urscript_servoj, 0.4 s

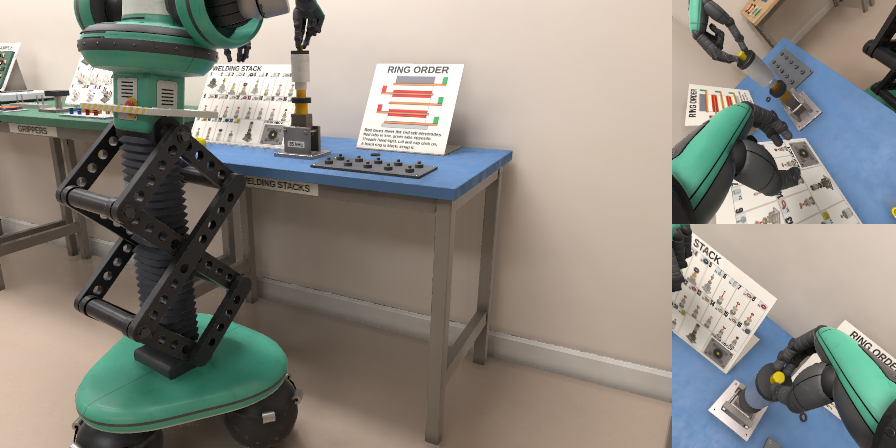R joints 117 51 -92 119 84 -64 57, 469 -48 1079, -5 18 -98, 94 35 1, 15, tips 15 31 124, 24 62 125, 6 62 126, -10 43 56, -22 42 51. L joints 75 61 -49 101 113 -89 -50, 455 216 1040, 0 0 -100, 0 100 0, 36, tips 15 -21 124, 24 -73 126, 6 -72 125, -10 -40 66, -21 -39 60. Torso joints 241. Base. Camera -790 -1147 1049, 76 58 -30, 61 -79 -1
servoj([2.0421, 0.8830, -1.6094, 2.0763, 1.4591, -1.1093, 0.9923]) # right
rq_move(214) # right
set_thumb([0.015, 0.031, 0.124]) # right
set_index([0.024, 0.062, 0.125]) # right
set_middle([0.006, 0.062, 0.126]) # right
set_ring([-0.010, 0.043, 0.056]) # right
set_little([-0.022, 0.042, 0.051]) # right
servoj([1.3082, 1.0732, -0.8624, 1.7566, 1.9713, -1.5615, -0.8771]) # left
rq_move(159) # left
set_thumb([0.015, -0.021, 0.124]) # left
set_index([0.024, -0.073, 0.126]) # left
set_middle([0.006, -0.072, 0.125]) # left
set_ring([-0.010, -0.040, 0.066]) # left
set_little([-0.021, -0.039, 0.060]) # left
set_torso([0.241])
set_base([0.000, 0.000, 0.0000])

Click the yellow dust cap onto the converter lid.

servoj([2.0383, 0.8821, -1.6119, 2.0763, 1.4553, -1.1074, 0.9928]) # right
rq_move(186) # right
set_thumb([0.015, 0.027, 0.124]) # right
set_index([0.024, 0.067, 0.125]) # right
set_middle([0.006, 0.067, 0.126]) # right
set_ring([-0.010, 0.041, 0.062]) # right
set_little([-0.021, 0.039, 0.056]) # right
set_base([0.000, 0.000, -0.0002])
